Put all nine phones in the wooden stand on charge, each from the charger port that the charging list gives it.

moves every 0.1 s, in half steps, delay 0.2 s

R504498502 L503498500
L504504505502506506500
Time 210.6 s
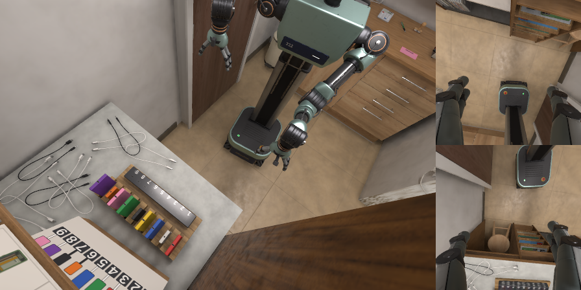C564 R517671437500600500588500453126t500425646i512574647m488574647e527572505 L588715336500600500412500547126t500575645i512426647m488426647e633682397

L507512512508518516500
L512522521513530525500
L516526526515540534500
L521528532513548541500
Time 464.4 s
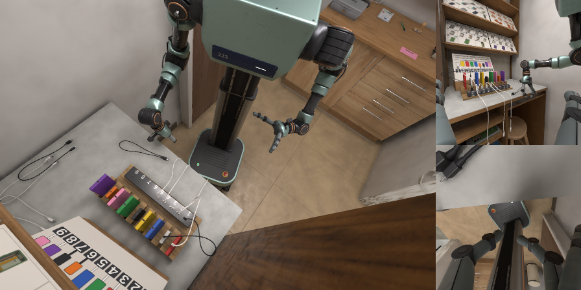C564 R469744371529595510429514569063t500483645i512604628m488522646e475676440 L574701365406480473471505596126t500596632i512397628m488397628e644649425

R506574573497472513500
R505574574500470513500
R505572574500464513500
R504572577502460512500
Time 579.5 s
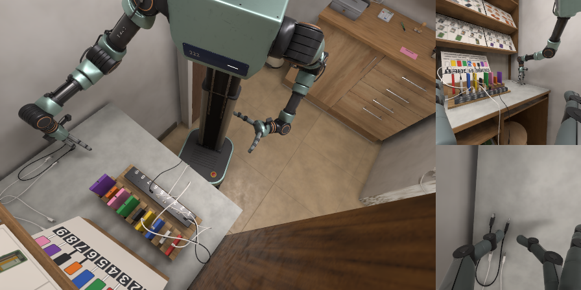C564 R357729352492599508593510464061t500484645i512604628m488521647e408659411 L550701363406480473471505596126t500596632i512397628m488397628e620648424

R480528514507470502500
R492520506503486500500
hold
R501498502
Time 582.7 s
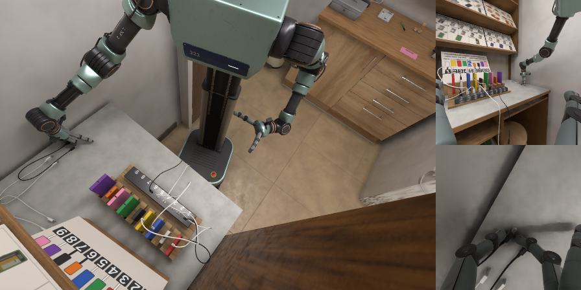C564 R348743359488599510599513495056t500487645i512604628m488518646e409658405 L550701363406480473471505596126t500596632i512397628m488397628e620648424

Rm500507503
Rm500509504
Rm500510504
Rm500511503
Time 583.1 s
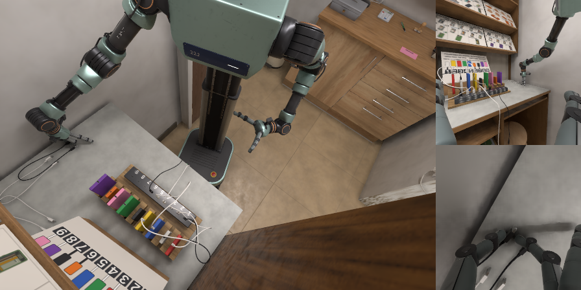C564 R348743359488599510599513495056t500487645i512604628m488518646e409658404 L550701363406480473471505596126t500596632i512397628m488397628e620648424

Rm500488499
Rm500487498
hold
R498504501m500493499
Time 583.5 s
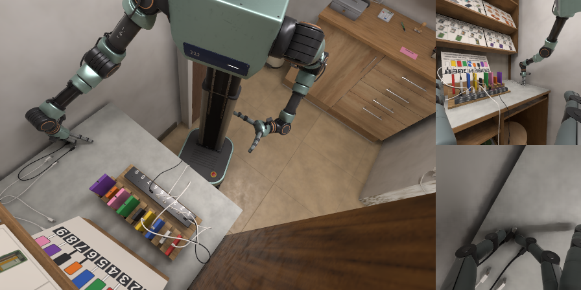C564 R348743359488599510599513495055t500487645i512604628m488515647e408658404 L550701363406480473471505596126t500596632i512397628m488397628e620648424

Rt500501500m500494499
Rt500502500m500493499
Rt500504499m500492498
Rt500507498m500492498
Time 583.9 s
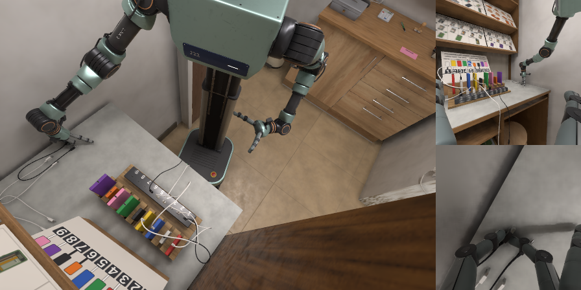C564 R348743358488599510599513495051t500486646i512604628m488506645e409658404 L550701363406480473471505596126t500596632i512397628m488397628e620648424

Rt500510495m500491497
Rt500512493m500490497
hold
Rt500512493
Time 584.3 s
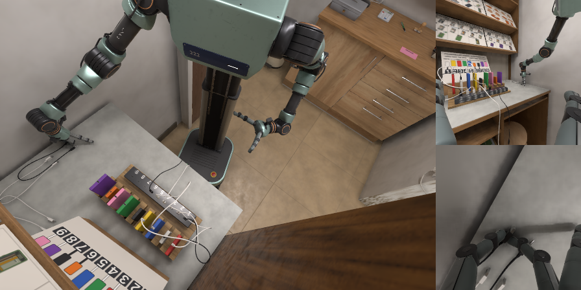C564 R348743358488599510599513495049t500488645i512604628m488504646e409658404 L550701363406480473471505596126t500596632i512397628m488397628e620648424

Rt500513493
Rt500513493m500489494
Rt500514493m500488493
hold
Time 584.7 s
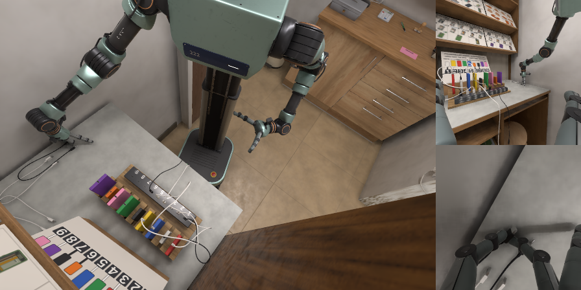C564 R348743358487599510599513495048t500489644i512604628m488505646e409658404 L550701363406480473471505596126t500596632i512397628m488397628e620648424

Rt500515493
hold
hold
Rt500514494
hold
